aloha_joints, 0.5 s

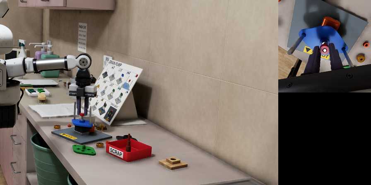R joints -86 104 77 110 73 97 -77, 635 214 1020, 1 0 -100, 77 -64 1, 19. Torso joints 614. Base. Camera -60 -1390 1434, 51 84 -18, 86 -51 6
[-1.494, 1.807, 1.342, 1.913, 1.269, 1.694, -1.348, 0.18, 0.614, 0.000, 0.000, 0.000]

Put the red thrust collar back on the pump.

[-1.495, 1.769, 1.368, 1.938, 1.314, 1.677, -1.360, 0.32, 0.615, 0.000, 0.000, 0.000]
